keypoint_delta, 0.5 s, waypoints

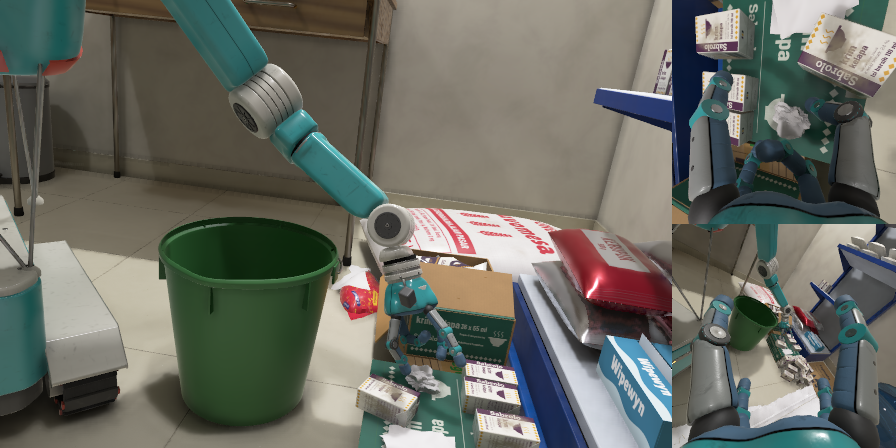R -418 72 343, 66 9 74, 72 19 -67, 126, tips 0 -73 123, 72 0 123, 0 72 123, -72 0 123. L 180 439 718, 31 87 -38, -78 1 -63, 64, tips 0 38 123, 73 0 123, 0 -38 123, 17 0 79. Camera 567, 3 31 95, 100 -10 0

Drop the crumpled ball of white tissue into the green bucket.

R499499501501501500501500500 L504522496504500503496500497t500500500m500500500r500500501
